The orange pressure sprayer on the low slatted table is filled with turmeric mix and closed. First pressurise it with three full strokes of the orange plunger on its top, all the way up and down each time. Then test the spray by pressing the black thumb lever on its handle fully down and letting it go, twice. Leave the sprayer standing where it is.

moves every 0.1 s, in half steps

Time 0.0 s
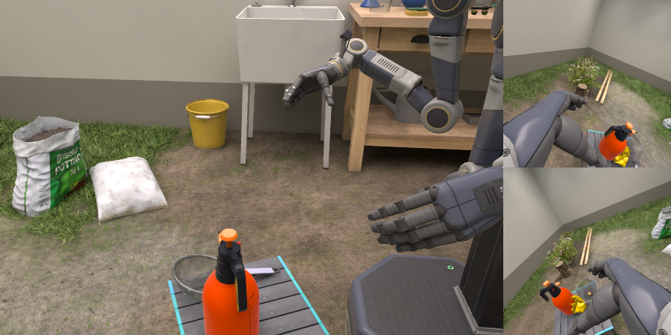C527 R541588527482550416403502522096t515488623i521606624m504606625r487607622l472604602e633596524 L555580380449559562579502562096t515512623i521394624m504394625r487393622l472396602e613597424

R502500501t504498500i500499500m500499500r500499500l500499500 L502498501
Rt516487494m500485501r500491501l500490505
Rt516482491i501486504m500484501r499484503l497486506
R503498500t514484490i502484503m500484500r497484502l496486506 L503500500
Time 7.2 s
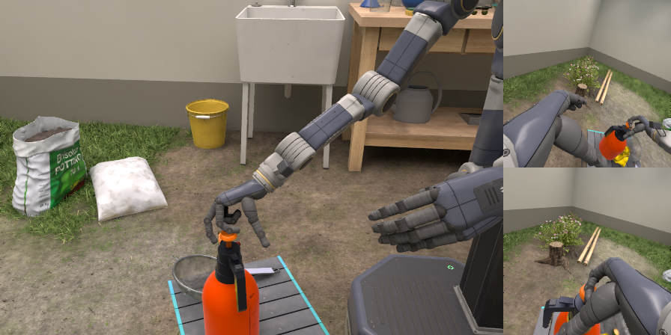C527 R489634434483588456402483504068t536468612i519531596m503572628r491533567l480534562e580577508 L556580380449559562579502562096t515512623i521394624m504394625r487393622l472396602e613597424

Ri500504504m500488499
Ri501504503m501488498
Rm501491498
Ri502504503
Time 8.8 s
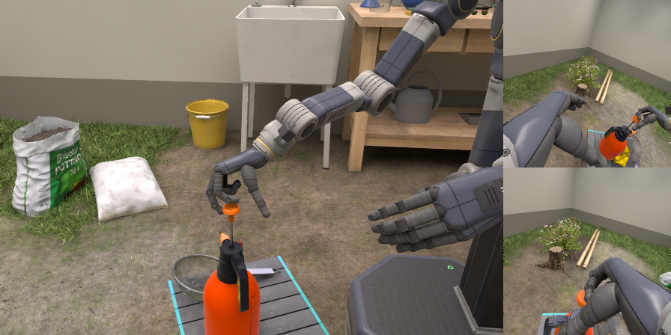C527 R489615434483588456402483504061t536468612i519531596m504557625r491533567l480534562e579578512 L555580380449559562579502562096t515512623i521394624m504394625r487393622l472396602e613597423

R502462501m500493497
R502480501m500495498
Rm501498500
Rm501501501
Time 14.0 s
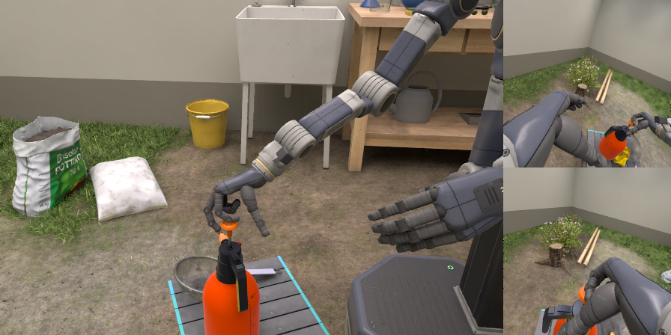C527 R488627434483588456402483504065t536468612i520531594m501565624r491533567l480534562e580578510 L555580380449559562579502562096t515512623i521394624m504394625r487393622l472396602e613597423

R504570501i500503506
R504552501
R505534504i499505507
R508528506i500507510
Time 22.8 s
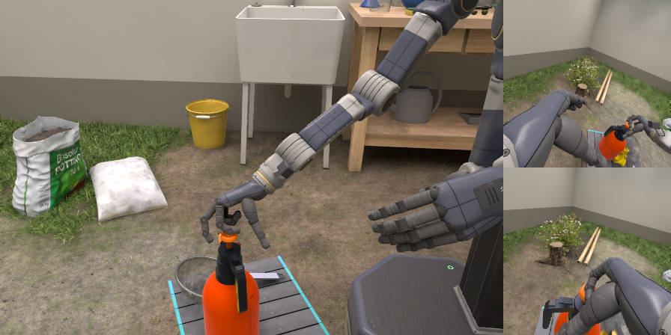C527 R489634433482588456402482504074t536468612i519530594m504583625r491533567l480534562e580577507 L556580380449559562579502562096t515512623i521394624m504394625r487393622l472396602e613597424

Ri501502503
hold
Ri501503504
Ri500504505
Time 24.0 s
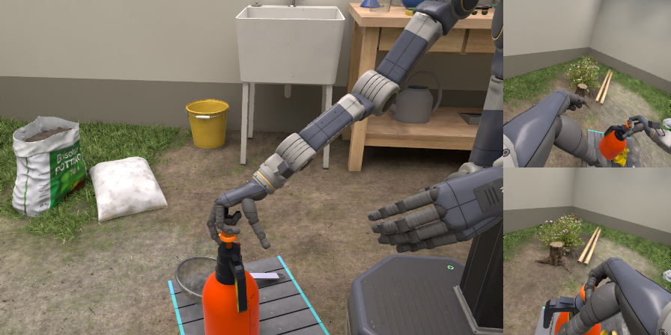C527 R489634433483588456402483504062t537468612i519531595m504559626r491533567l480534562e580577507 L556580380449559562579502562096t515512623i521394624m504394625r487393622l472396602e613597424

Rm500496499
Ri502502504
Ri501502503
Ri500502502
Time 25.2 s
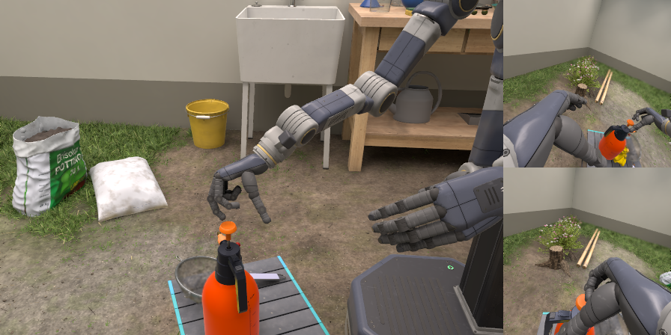C527 R489617433483588456402483504060t536468612i519532595m504555624r491533567l480534562e580578510 L556580380449559562579502562096t515512623i521394624m504394625r487393622l472396602e613597423

R502454501m500500499
R500472503m500502501e491494506
R502486501
hold
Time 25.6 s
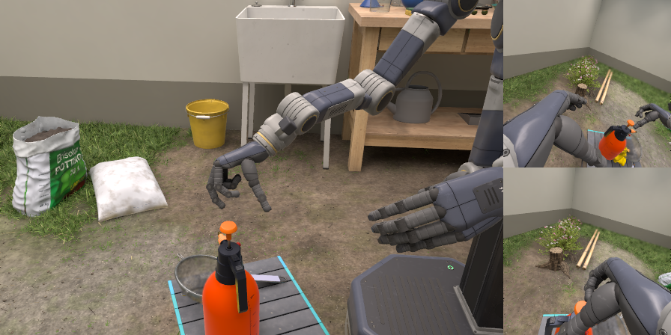C527 R489611433483588456402483504061t537468612i519532595m504556625r491533567l480534562e579578512 L555580380449559562579502562096t515512623i521394624m504394625r487393622l472396602e613597424

R502498501m500501501
hold
hold
hold
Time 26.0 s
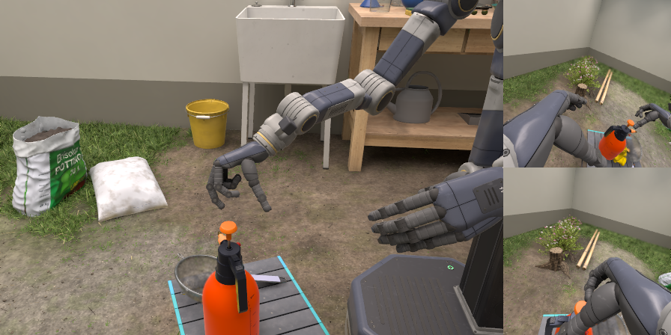C527 R489611433483588456402483504061t537468612i519532595m504557625r491533567l480534562e579578512 L555580380449559563579502562096t515512623i521394624m504394625r487393622l472396602e613597424

hold
hold
hold
hold
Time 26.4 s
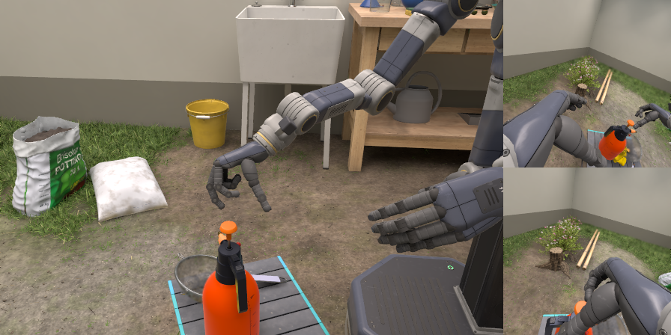C527 R489611433483588456402483504061t537468612i519532595m504557625r491533567l480534562e579578512 L555580380449559562579502562096t515512623i521394624m504394625r487393622l472396602e613597424

hold
hold
hold
Rm500504500
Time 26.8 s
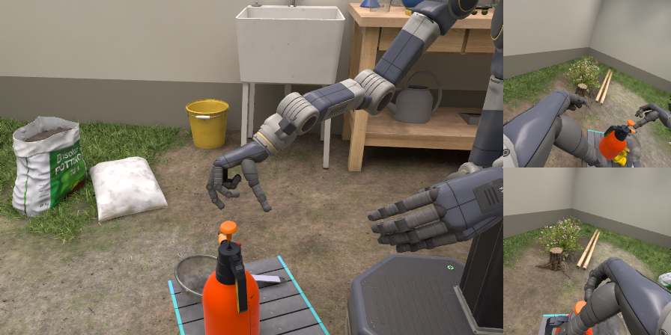C527 R489611433483588456402483504061t537468612i519532595m504557625r491533567l480534562e579578512 L555580380449559562579502562096t515512623i521394624m504394625r487393622l472396602e613597424

Rt481507505m500508499
Rt481516510
Rt483520509m500509500
Rt492519506m500510501
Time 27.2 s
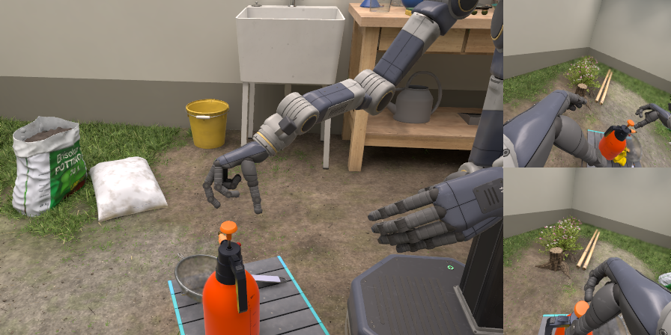C527 R489611433483588456402483504049t516486622i519532595m504568625r491533567l480534562e579578512 L555580380449559562579502562096t515512623i521394624m504394625r487393622l472396602e613597424

Rt497519503m500511501
Rt500517502m500509500
hold
hold
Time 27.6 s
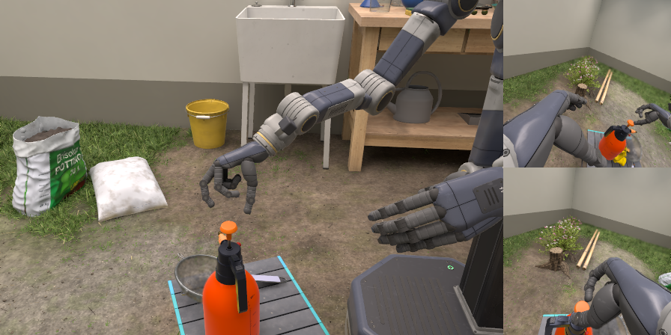C527 R489611433483588456402483504035t515505625i519532595m504578625r491533567l480534562e579578512 L555580380449559562579502562096t515512623i521394624m504394625r487393622l472396602e613597424

hold
hold
R502512501
R502528501
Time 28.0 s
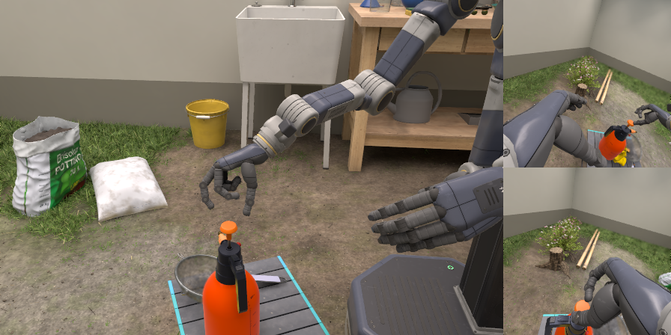C527 R489614433483588456402483504035t515505625i519532595m504579625r491533567l480534562e579578511 L555580380449559562579502562096t515512623i521394624m504394625r487393622l472396602e613597424

R503540500
R503546500
R502550501
R502546501
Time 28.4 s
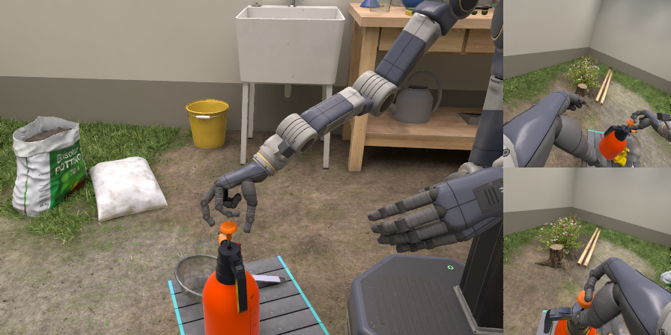C527 R489624433483588456402483504035t515505625i519532595m504579625r491533567l480534562e580578510 L555580380449559562579502562096t515512623i521394624m504394625r487393622l472396602e613597424

R502532501
R502520501
R502508501
hold
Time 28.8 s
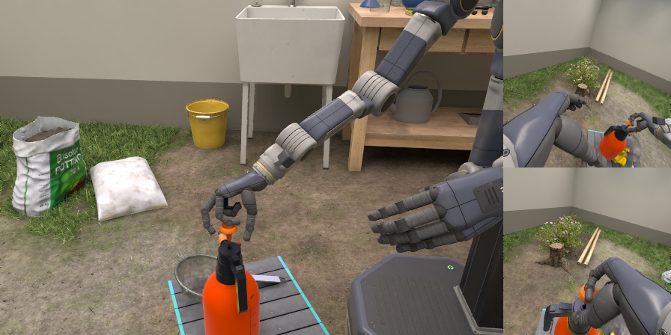C527 R489628433483588456402483504034t515505625i519531595m504579625r491533567l480534562e580578509 L555580380449559562579502562096t515512623i521394624m504394625r487393622l472396602e613597424

R502500501i501500501
hold
Rt500512499m500493500
Rt500520499m499493502
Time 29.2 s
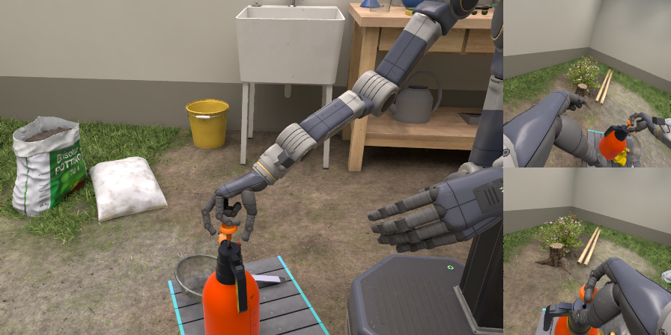C527 R489628433483588456402483504026t515512625i520531595m504575625r491533567l480534562e580578509 L555580380449559562579502562096t515512623i521394624m504394625r487393622l472396602e613597424

Rt500517500m499493502
Ri499500500m500492502
Rt500503500i498501500m501491500
Rm501489499
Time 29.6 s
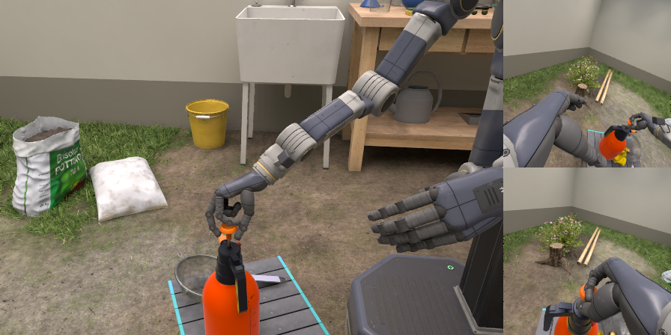C527 R489628433483588456402483504008t515525625i518531595m504564627r491533567l480534562e580578509 L555580380449559562579502562096t515512623i521394624m504394625r487393622l472396602e613597424

Rm501490498
Ri501501501m500493498
Ri502500501
Ri502500502
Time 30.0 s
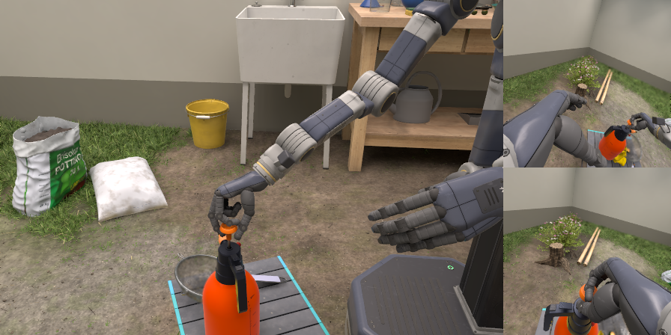C527 R489628433483588456402483504004t515525624i519531595m504556625r491533567l480534562e580578509 L555580380449559562579502562096t515512623i521394624m504394625r487393622l472396602e613597424

Ri502500502
hold
Ri500500501
Ri498500500m500499500
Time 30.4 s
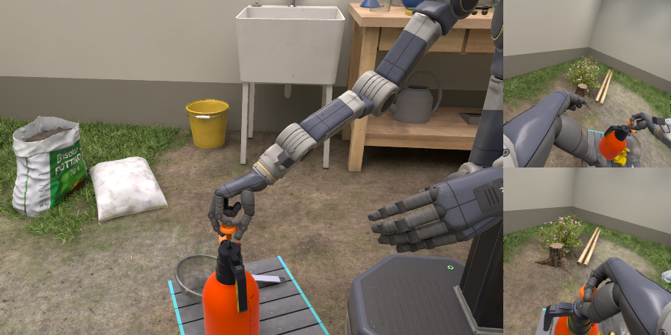C527 R489628433483588456402483504004t515524624i521531596m504556625r491533567l480534562e580578509 L555580380449559562579502562096t515512623i521394624m504394625r487393622l472396602e613597424

Ri498500499
Ri498501499m501498500
Ri498501499
Ri499501499
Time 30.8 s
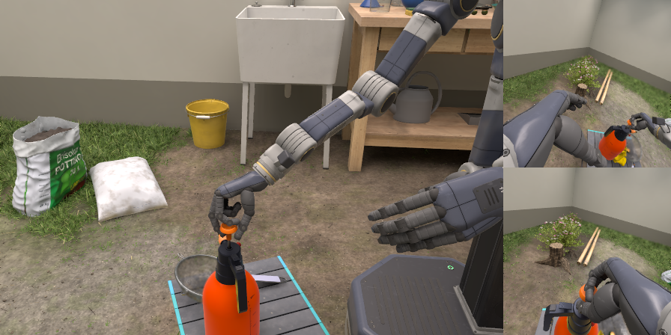C527 R489628433483588456402483504004t515524624i518531594m505555626r491533567l480534562e580578509 L555580380449559562579502562096t515512623i521394624m504394625r487393622l472396602e613597424

Rt500504500i501501500m500500499
Rt500506500i502500502m499497499
Rt500507500i502500504m499496499
Rt500510499m499495498
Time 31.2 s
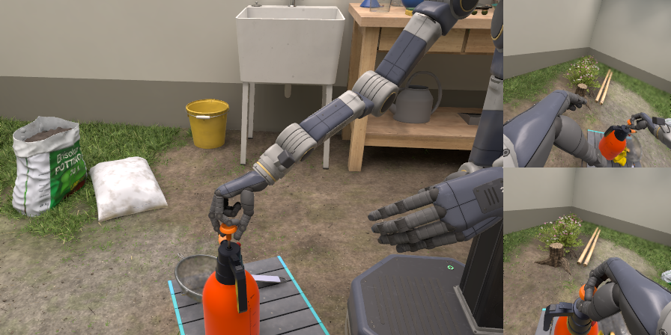C527 R489628433483588456402483504003t515526625i520532596m503555626r491533567l480534562e580578509 L555580380449559562579502562096t515512623i521394624m504394625r487393622l472396602e613597424

Rt500514498i502499504m500495498
Rt500517497i501499502
Rt500519496m501494497
Rt500521495i498498499m502494496
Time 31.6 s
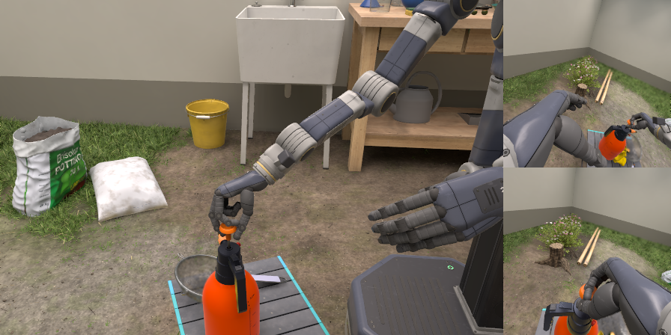C527 R489628433483588456402483504002t515527625i521532597m503555626r491533567l480534562e580578509 L555580380449559562579502562096t515512623i521394624m504394625r487393622l472396602e613597424

hold
hold
Rt501504499i500499498m500498500
Rt503506498i500498497m499497499
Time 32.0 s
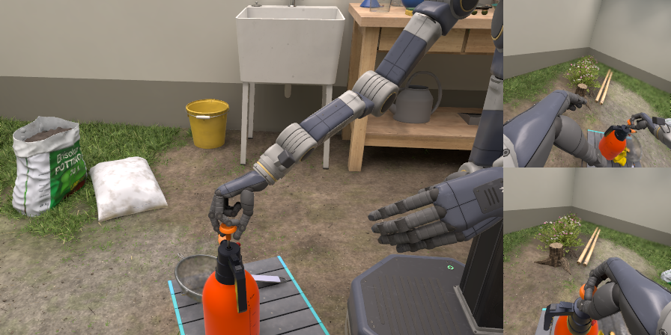C527 R489628433483588456402483504002t514527625i519532596m504556626r491533567l480534562e580578509 L555580380449559562579502562096t515512623i521394624m504394625r487393622l472396602e613597424

Rt504509497i500497496m499495499
Rt503515497m499494498
Rt502518496i500496496m500494497
Rm501494497
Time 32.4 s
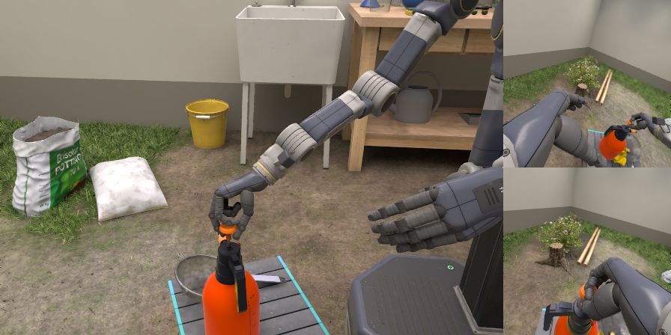C527 R489628433483588456402483504001t515528625i520532595m503555626r491533567l480534562e580578509 L555580380449559562579502562096t515512623i521394624m504394625r487393622l472396602e613597424

Rt500518496i499495497m502494496
Ri499494497m502493496
Rt499518496m502493496
hold
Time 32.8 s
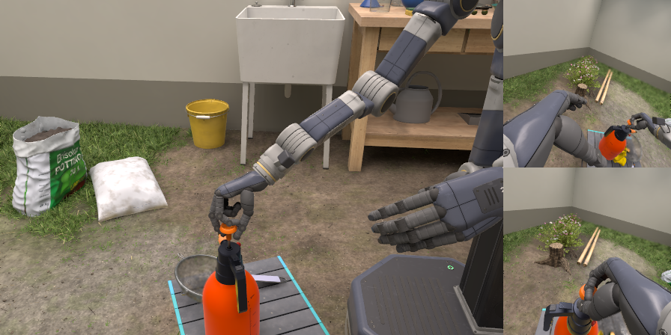C527 R489628433483588456402483504001t514527625i519531596m504555625r491533567l480534562e580578509 L555580380449559562579502562096t515512623i521394624m504394625r487393622l472396602e613597424

hold
hold
hold
hold
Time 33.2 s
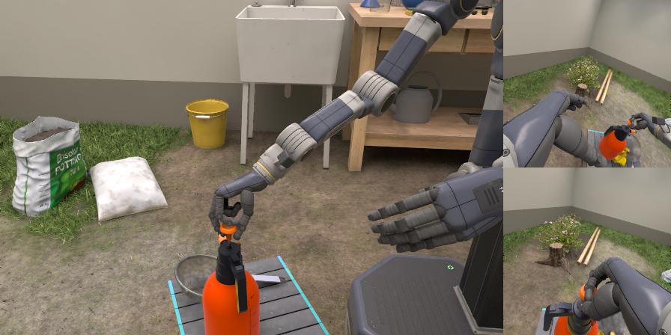C527 R489628433483588456402483504001t514526625i519531596m505555625r491533567l480534562e580578509 L555580380449559562579502562096t515512623i521394624m504394625r487393622l472396602e613597424

R502486501
R502472501
R502454501
R502442501
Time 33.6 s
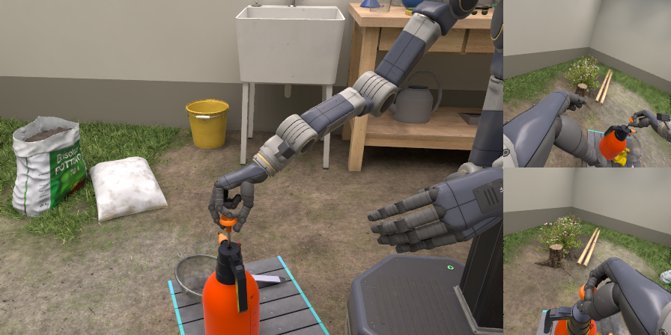C527 R489622433483588456402483505001t514526625i519531596m505555625r491533567l480534562e580578510 L555580380449559563579502562096t515512623i521394624m504394625r487393622l472396602e613597424

R502442501
R502450501
R502462501
R500472503
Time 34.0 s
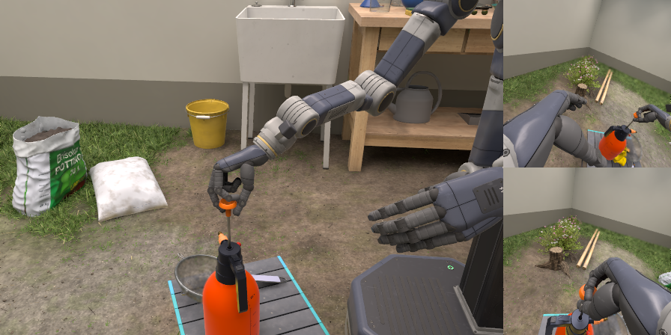C527 R489613433483588456402483504001t514526625i519531596m505555625r491533567l480534562e579578511 L555580380449559562579502562096t515512623i521394624m504394625r487393622l472396602e613597424

hold
R502490501t502519496i500500499m499500500
Rm498499500
hold
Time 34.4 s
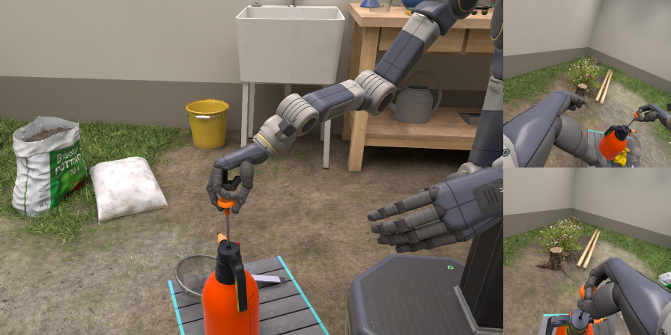C527 R489612433483588456402483504002t514529625i519534597m503558627r491533567l480534562e579578511 L555580380449559563579502562096t515512623i521394624m504394625r487393622l472396602e613597424

Rt501517496m499494498
Rm500490496
Rm501490495
hold
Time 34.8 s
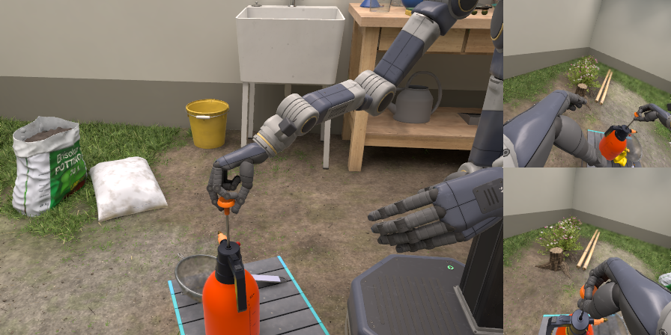C527 R489612433483588456402483504001t513529625i519534597m502556626r491533567l480534562e579578511 L555580380449559562579502562096t515512623i521394624m504394625r487393622l472396602e613597424

hold
hold
hold
hold
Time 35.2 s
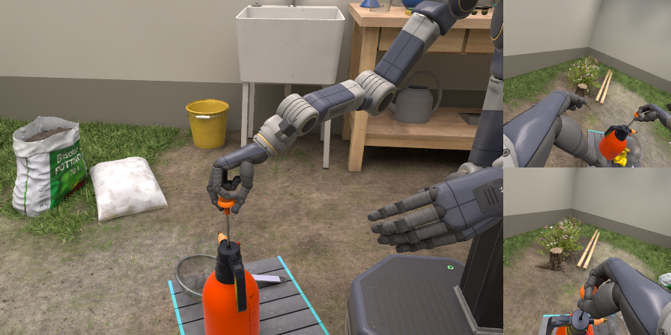C527 R489612433483588456402483504001t513529625i519534597m502556626r491533567l480534562e579578511 L555580380449559562579502562096t515512623i521394624m504394625r487393622l472396602e613597424

hold
hold
hold
hold
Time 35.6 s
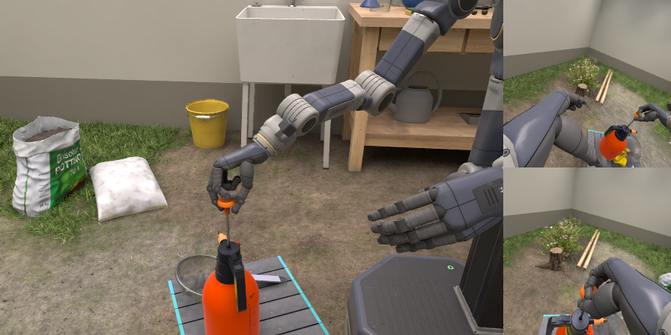C527 R489612433483588456402483504001t513529625i519534597m502556626r491533567l480534562e579578511 L555580380449559563579502562096t515512623i521394624m504394625r487393622l472396602e613597424

hold
hold
hold
hold
